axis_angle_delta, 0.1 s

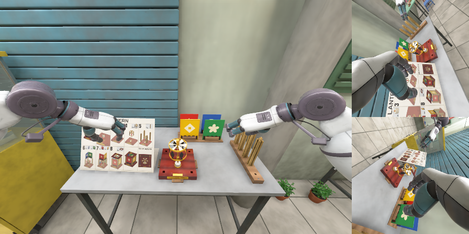R 671 -290 275, 60 -3 -80, 6 100 1, 52, tips 21 22 153, 34 94 154, 9 94 155. L 641 287 271, 37 14 -92, -36 93 0, 50, tips 21 -23 153, 34 -93 155, 9 -94 155. Base. Head 0 29. Camera 242 0 588, 88 0 -48, 0 -100 0

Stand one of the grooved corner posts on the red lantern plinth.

right position: -0.3 -5.1 -0.2; rotation: -0.23 -0.94 0.27 2.1; gripper: 5.2; thumb: 0.0 0.0 0.0; index: 0.0 0.0 0.0; middle: 0.0 0.0 0.0
left position: 0.0 0.0 0.0; rotation: 0.84 0.40 0.36 0.1; gripper: 5.1; thumb: 0.0 0.1 0.0
base: 0.0 0.0 0.0
